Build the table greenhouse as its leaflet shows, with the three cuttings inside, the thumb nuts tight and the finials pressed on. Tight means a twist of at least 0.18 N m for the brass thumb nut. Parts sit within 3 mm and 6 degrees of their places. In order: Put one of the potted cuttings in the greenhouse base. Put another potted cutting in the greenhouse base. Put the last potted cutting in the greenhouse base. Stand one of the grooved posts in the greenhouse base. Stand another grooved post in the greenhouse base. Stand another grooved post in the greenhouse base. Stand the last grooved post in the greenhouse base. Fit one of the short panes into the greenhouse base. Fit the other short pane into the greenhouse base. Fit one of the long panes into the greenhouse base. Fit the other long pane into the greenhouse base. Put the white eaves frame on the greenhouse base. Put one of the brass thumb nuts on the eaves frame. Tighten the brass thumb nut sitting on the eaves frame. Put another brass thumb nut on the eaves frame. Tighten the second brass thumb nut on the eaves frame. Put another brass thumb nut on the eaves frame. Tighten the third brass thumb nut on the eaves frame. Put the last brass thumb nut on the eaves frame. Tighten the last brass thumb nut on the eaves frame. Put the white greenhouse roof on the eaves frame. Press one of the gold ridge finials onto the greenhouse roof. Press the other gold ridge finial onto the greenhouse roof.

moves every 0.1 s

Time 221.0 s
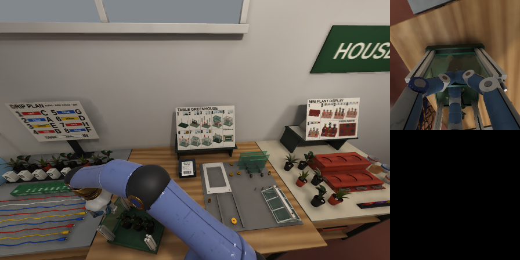C535 R403664316503600500567498574000t500493646i506503646m491505647e474572292

R500510500
R501506500
hold
hold
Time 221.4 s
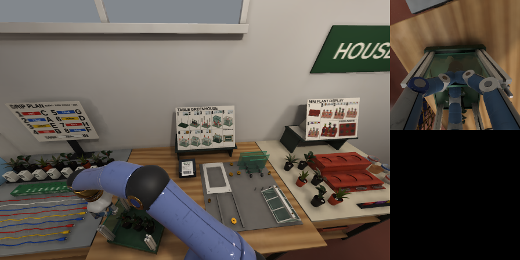C535 R403666316503600500567498574000t500493646i506503646m491505647e474573293

hold
R500499500t500506497i492496495m509495495
Rt500502499i497499499m503498499
R500498500t500499500i501500500m499500500
R500496500t500499500i501501500m499501500
R500486500t500498499i502501499m499501499
R503476501499501500500t500498499i502501499m499501499
